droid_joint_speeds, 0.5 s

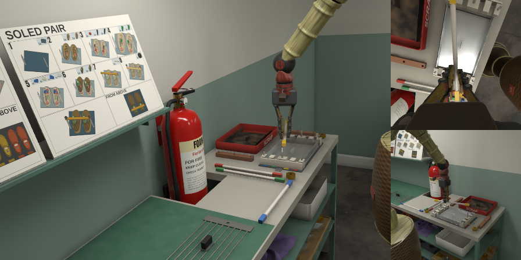R joints 22 6 36 99 0 38 70, 497 -185 122, 1 0 -100, -100 3 -1, 11. Torso joints 210. Base. Camera 462 1263 645, 25 -91 -32, -97 -23 -9

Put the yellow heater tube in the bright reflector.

[0.11, 0.07, 0.13, 0.05, 0.01, -0.24, 0.36, 0.95, 0.000, 0.000, 0.000, 0.000]
